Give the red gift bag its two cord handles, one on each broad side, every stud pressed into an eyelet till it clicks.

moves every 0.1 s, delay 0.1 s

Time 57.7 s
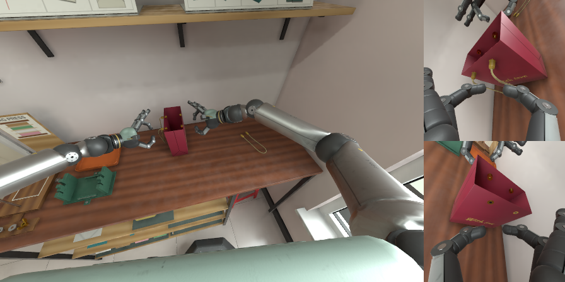C549 R477623383416548526484433572026t500477629i523602629m500521630r477602629e592585311 L429626370563538568514580442027t500523629i523397629m500479630r477397629e358568254

R509499500500502500500 L509499503500501500500 B500500507
R512499500500502500500 L512499504500502500500 B500500510
R515499500500502500500 L514499505501503500500 B500500512
R518500500500503500500 L516499506500503501500 B500500515
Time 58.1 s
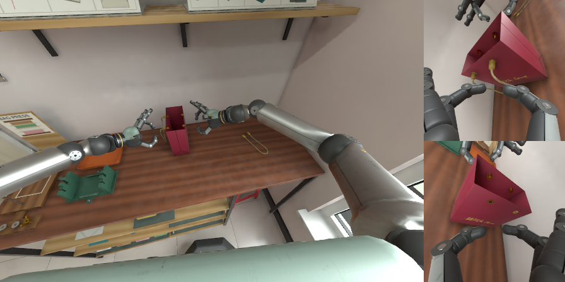C549 R481623384417548527485433573026t500477629i523602629m500521630r477602629e595585310 L432626372564538567513580442027t500523629i523397629m500479630r477397629e359569257

R521499501500504501500 L519499506500503501500 B500500517
R523498501501504501500 L521499507500504500500 B500500518
R525499501500504500500 L523499508500504500500 B500500520
R526499500500504500500 L525499508500504500500 B500500522
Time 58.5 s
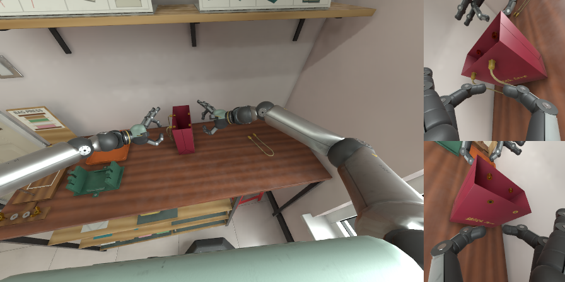C549 R489623384418547532490433573026t500477629i523602629m500521630r477602629e601585306 L439626375568538563510581442027t500523629i523397629m500479630r477397629e361571262

R527499499500504500500 L526499508500505500500 B500500523
R527500499500504500500e517496490 L525498508500505500500 B500500522
R528499499500505500500 L527498507500504500500 B500500523
R526499498500505500500 L526499507500504500500e512502519 B500500523
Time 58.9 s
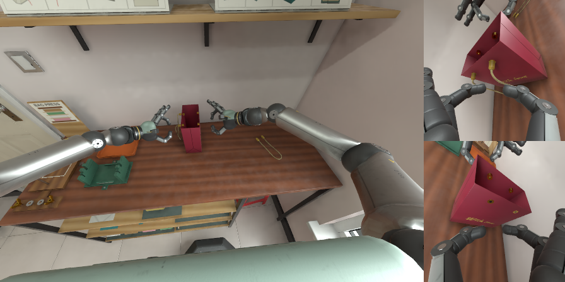C549 R500623385420548537494433574026t500477629i523602629m500521630r477602629e609584301 L450625378572538558505580441027t500523629i523397629m500479630r477397629e366573270

R525499498500504500500 L525499506500504500500e513501520 B500500522
R524500498500504500500 L523499505500504500500e513502519 B500500521
R522499497500503500500 L521500504500504500500 B500500519
R520499497500503500500 L520499503501504500500 B500500517
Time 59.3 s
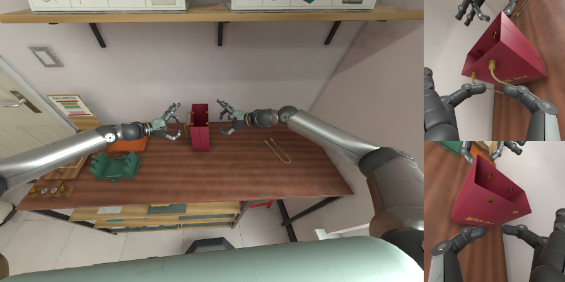C549 R511622384423548542499433574026t500477629i523602629m500521630r477602629e616583295 L461625381575538554502580441027t500523629i523397629m500479630r477397629e371573278

R518499497500503500500 L517499503501503500500 B500500515
R515499497500503500500 L514499502500502500500 B500500513
R511499498 L511498501500502500500 B500500510
R508499498501501500500 L508498500 B500500507
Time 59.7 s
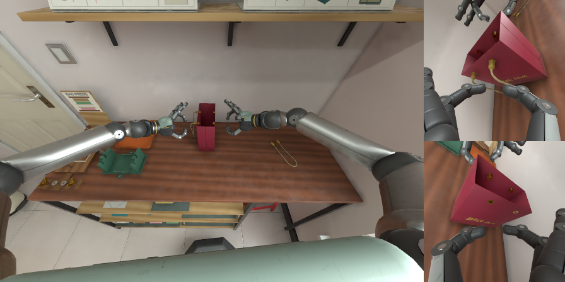C549 R519622384425548546503433574026t500477629i523602629m500521630r477602629e620582290 L468625383578538550499581441027t500523629i523397629m500479630r477397629e374575282

L505499500 B500500504
R501499498
L500499499
hold
hold
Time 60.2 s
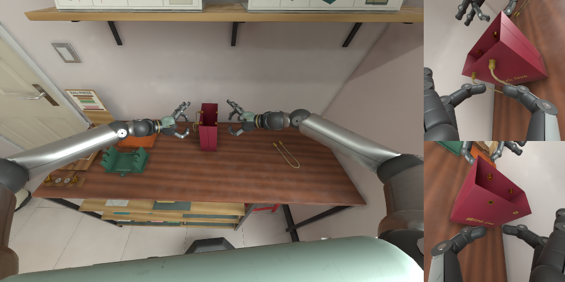C549 R521622383425547547503433574026t500477629i523602629m500521630r477602629e621581289 L471625383578538549498581441027t500523629i523397629m500479630r477397629e376575284

R506500497496506503500 L495499507499500500500
R513500496493513505500 L491499516498500500500
R520501495493517506500 L493499526497500500500
R523501493494518505500 L498499533496501500500
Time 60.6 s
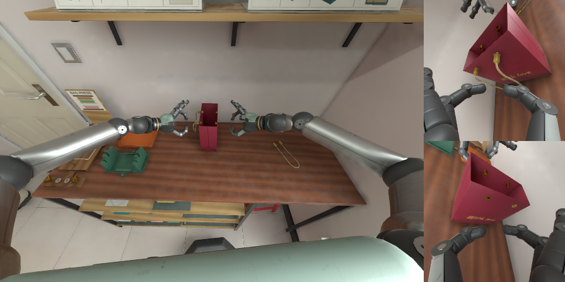C549 R525622383429547553516438577026t500477629i523602629m500521630r477602629e623582286 L468625388579539548498579439027t500523629i523397629m500479630r477397629e377575286

R525502493496518504500 L500500536495501500500
R525502493498519504500 L501500537495500500500
R525502493500519503500 L506500531496500500500
R524501493501519502500 L512499523496500500500
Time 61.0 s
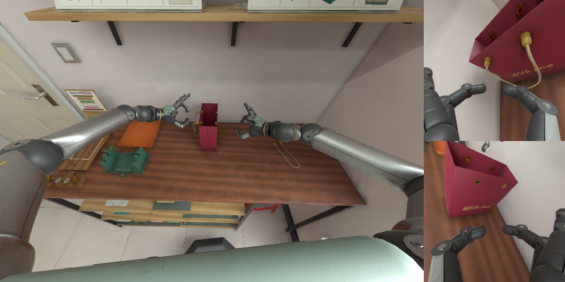C549 R536623380443546568541444572026t500477629i523602629m500521630r477602629e629581277 L469625404579542545498575434027t500523629i523397629m500479630r477397629e389574297

R524502493502519502500 L516499512
R523502493503519501500 L517498503498499501500
R523502494503519500500 L513498499
R522502494503519499500e500505495 L509498498
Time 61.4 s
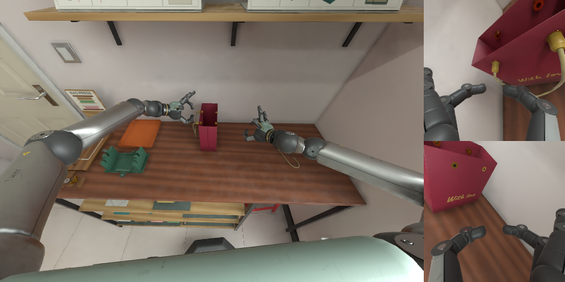C549 R547624378464543583560443556026t500477629i523602629m500521630r477602629e633581270 L476625409579544543497572431027t500523629i523397629m500479630r477397629e399573303

R522503495504519499500e498508498 L504500498
R522503495504519498500
R524504496503520497500
R523504496501520497500
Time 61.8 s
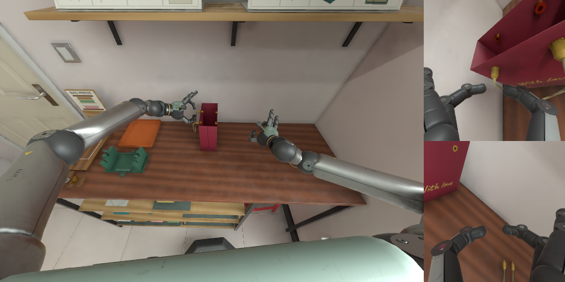C549 R558626377489539591572440534026t500477629i523602629m500521630r477602629e633583268 L478625409579544543498572431027t500523629i523397629m500479630r477397629e400573304

R523505497499519497500
R521506499496517497500
R519505500493515498500
R518504502490513499500
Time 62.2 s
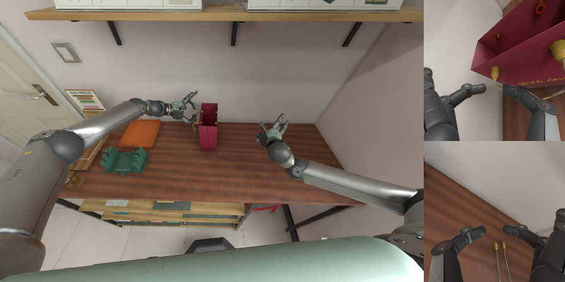C549 R568629376515542589576438517026t500477629i523602629m500521630r477602629e629590270 L477625409579544543498572431027t500523629i523397629m500479630r477397629e400573304

R515504502489510500500
R513503501490506501500e480539485
R513503501491504501500e471546485
R515503502491504501500e461551488
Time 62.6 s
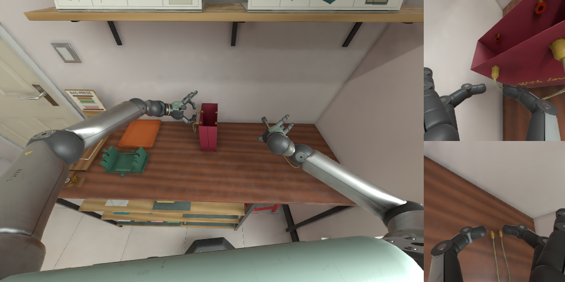C549 R575631377526555579579441516026t500477629i523602629m500521630r477602629e624601266 L477625409579544543498572431027t500523629i523397629m500479630r477397629e400573304

R515505503490504502500e446554493
R516506504488505503500e433551503
R516508505486504504500e428539514
R517509506485504505500e426526525
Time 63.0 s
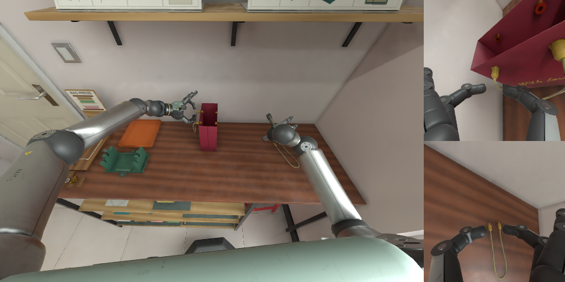C549 R582635378527569567582447521026t500477629i523602629m500521630r477602629e602623262 L477625409579544543498572431027t500523629i523397629m500479630r477397629e400573304

R517510506483504506500e436510534
R515511506482504506500e451497538
R514511506482503506500e468488539
R514511504483503506500e481483537
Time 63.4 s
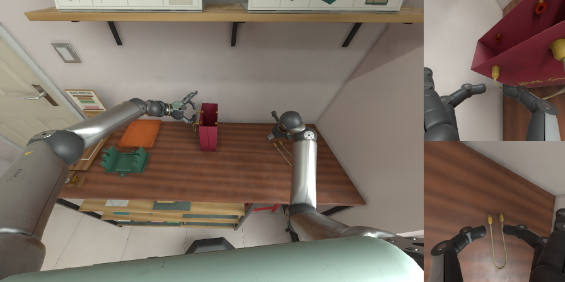C549 R589641380523586546588462528026t500477629i523602629m500521630r477602629e573630274 L478625409579544543498572431027t500523629i523397629m500479630r477397629e400573304

R513512504483503507500e490480536
R511513503483503507500
R509514502482502507500
R508515501482502507500
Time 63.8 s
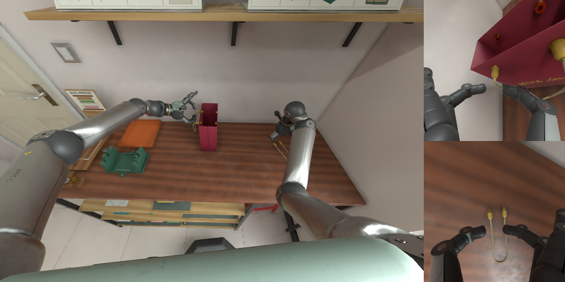C549 R594648382514597520592480533026t500477629i523602629m500521630r477602629e567623289 L478625409579544543498572431027t500523629i523397629m500479630r477397629e400573304

R508515500485502506500
R508514499491501504500
R506510498
R503505498
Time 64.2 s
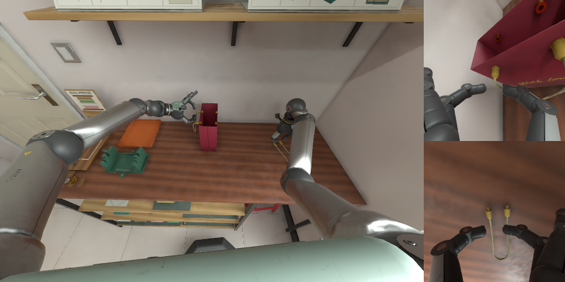C550 R597655381506600502594494534026t500477629i523602629m500521630r477602629e571614297 L477625408579544543498572431027t500523629i523397629m500479630r477397629e400573303

hold
hold
hold
hold
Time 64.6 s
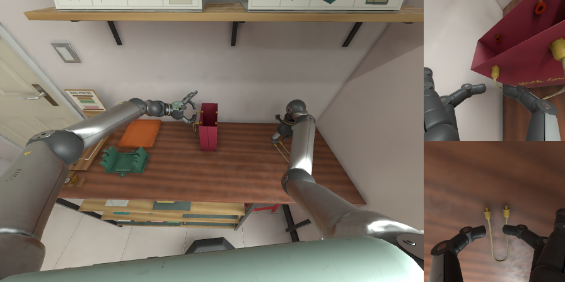C549 R598655381506600502594493534026t500477629i523602629m500521630r477602629e572615297 L477625409579544543498572431027t500523629i523397629m500479630r477397629e400573303

hold
R498498499 L499499498
L498499498
hold
R499499499
hold
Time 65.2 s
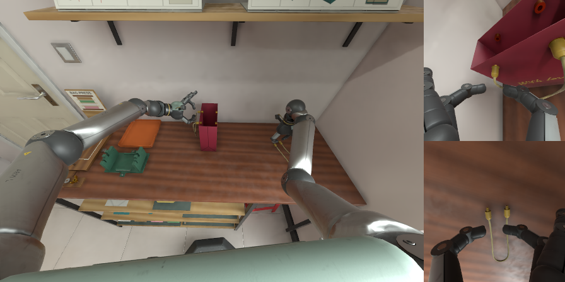C549 R597655382506600503594493534026t500477629i523602629m500521630r477602629e571615297 L477625409579544543498572431027t500523629i523397629m500479630r477397629e400573303

hold
R498504498500500499500
R495512497500500497500
R493520496501501496500
R492526496502501496500
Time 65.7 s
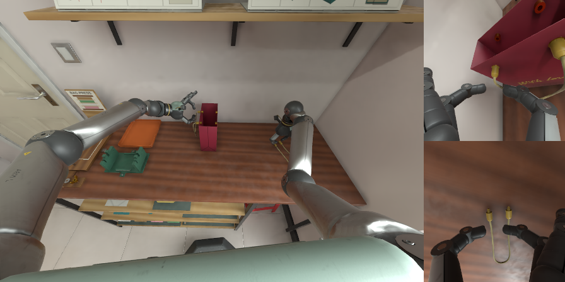C549 R596658381508600502594491534026t500477629i523602629m500521630r477602629e572616296 L477625409579544543498572431027t500523629i523397629m500479630r477397629e400573303

R494524496
R498517497501500499500
R499509499
hold
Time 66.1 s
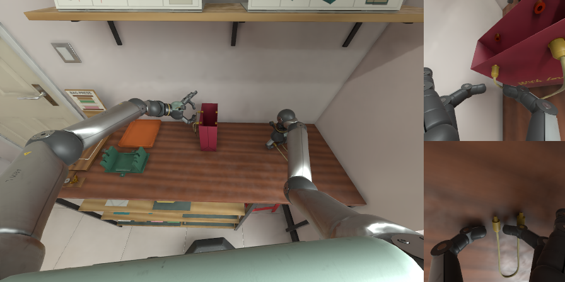C549 R594667381512599504594487533025t500478628i523602629m500521630r477602629e574619292 L477625409579544543498572431027t500523629i523397629m500479630r477397629e400573304

Rt500498503
Rt500497503
hold
R501505499t500501503m500496500
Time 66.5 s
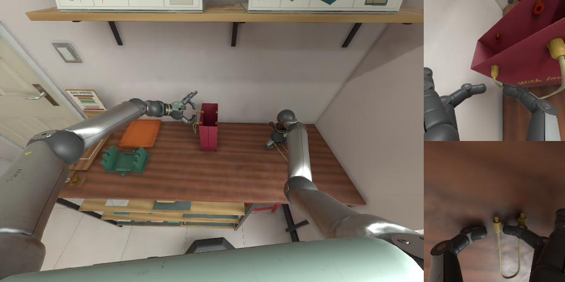C549 R594667381512599504594488533024t500479626i523602629m500521631r477602629e574619293 L477625409579544543498572431027t500523629i523397629m500479630r477397629e400573304

R501503500t500502503m500495500
R501502500t500503502
R501502500m500495500
Rt500502502m500495500
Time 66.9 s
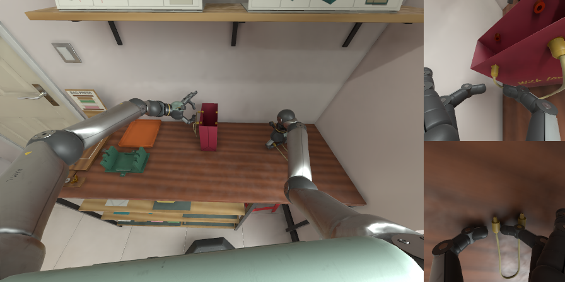C549 R594667381512599504594488533018t500481627i523602629m500517630r477602629e574619293 L477625409579544543498572431027t500523629i523397629m500479630r477397629e400573304

Rt500502502m500495500
Rt500502502m500495500
Rt500503502m500495500
Rm500495500
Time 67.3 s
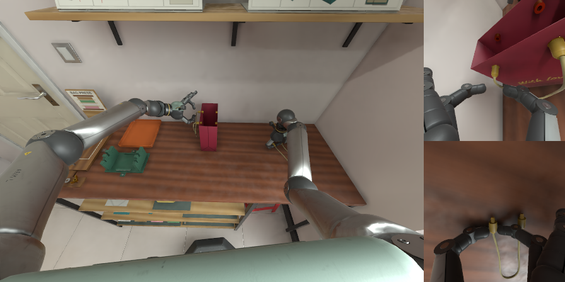C549 R594667381512599504594487533010t500483627i523602629m500511631r477602629e574619292 L477625409579544543498572431027t500523629i523397629m500479630r477397629e400573304

Rt500499501m500498499
Rt500500499i500496503m500496497r500496503
Ri500494505m500495496r500494505
R501500498t500502500i500494505m500494497r500494505
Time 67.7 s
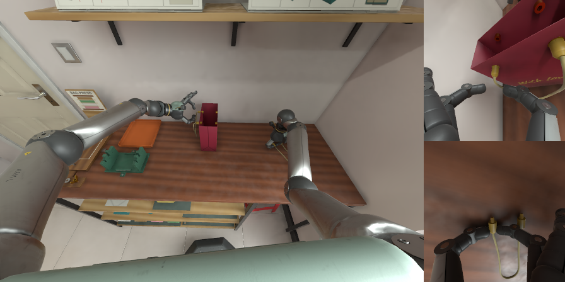C549 R594667381512599504594487533008t500484627i523601631m500510630r477601631e574619292 L477625409579544543498572431027t500523629i523397629m500479630r477397629e400573304

R500497498i500494505m500495498r500494505
R500493499i500494505r500494505
R500490499t500503500i500493505r500493505
R500487499t500504499i500493504r500493504
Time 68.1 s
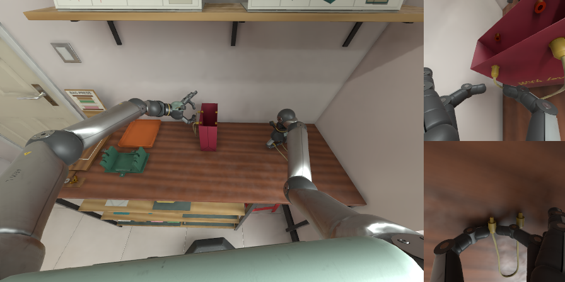C549 R594666381512599504594487533008t500483628i523594636m500509630r477594636e573619292 L477625409579544543498572431027t500523629i523397629m500479630r477397629e400573303

R499486499i500494504m500495498r500494504
R499489499i500494503r500494503
R500494499i500494503r500494503
hold
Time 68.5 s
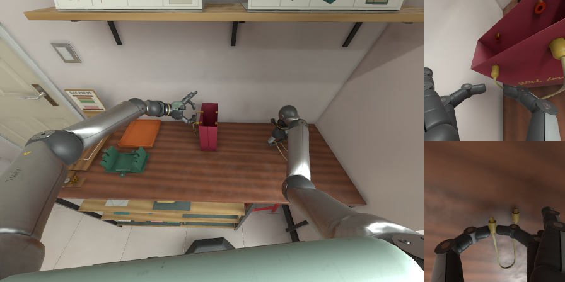C549 R594661381512599504594487533007t500484628i523586641m500509631r477586641e572618293 L477625409579544543498572431027t500523629i523397629m500479630r477397629e400573303

hold
R497499498501500500500
R487498493507498501500t500507496i500502499m500488493r500502499
R478495489515496502500t500513493m500480487
R482480489518494502500t500516490i500500501m500475481r500500501
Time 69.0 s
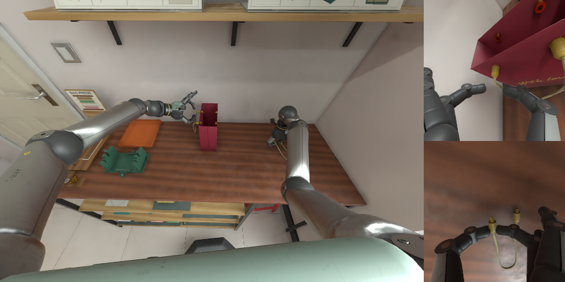C550 R592661380512599508593486533007t500484628i523583642m500509631r477583642e570621290 L477625408579544543498572431027t500523629i523397629m500479630r477397629e399573303

R495464492518493501500i500497502r500497502
R510456497517492500500t500517489i500495502m500475481r500495502e478502499
R520455502515490499500i500497501r500497501e481493511
R516455508514488498500i500497501r500497501e484489517
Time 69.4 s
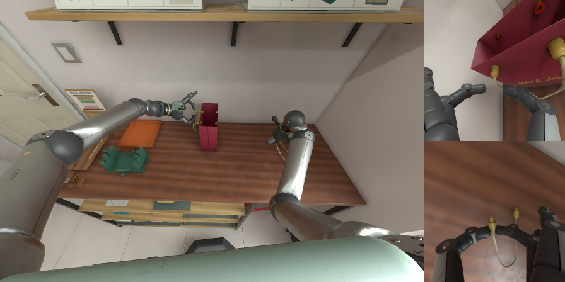C549 R589648378508593536590478538005t500486628i523581644m500508630r477581644e560628283 L477625409579544543498572431027t500523629i523397629m500479630r477397629e400573304

R503457513513487496500e486488518
R482467516511487495500e491493509
R465477518510486493500e499501498
R454488518509485492500e510508490
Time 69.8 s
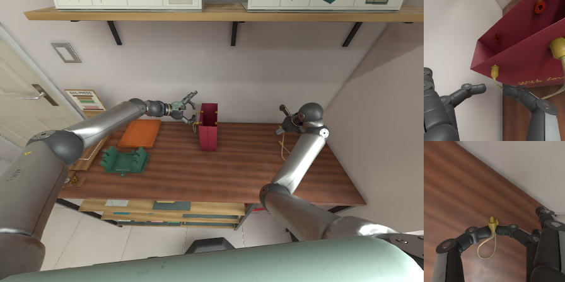C549 R590631384504584554580465549004t500486628i523579644m500508630r477579644e552623288 L477625409579544543498572431027t500523629i523397629m500479630r477397629e400573303

R453494517508485491500e521509488
R451496517507485490500e530507491
R451497516506485490500e536502496
R450497517505485489500e537496503
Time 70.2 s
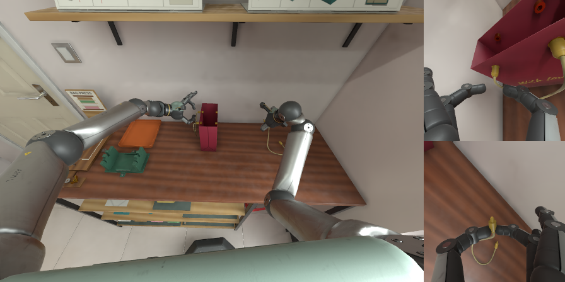C549 R570627392502577564562449559004t500486628i523579644m500508630r477579644e558627284 L477625409579544543498572431027t500523629i523397629m500479630r477397629e400573304

R450497517504485489500e534489510
R450497516504486489500e527484517
R450496516503486488500e520480522
R453496516502486488500e511478526
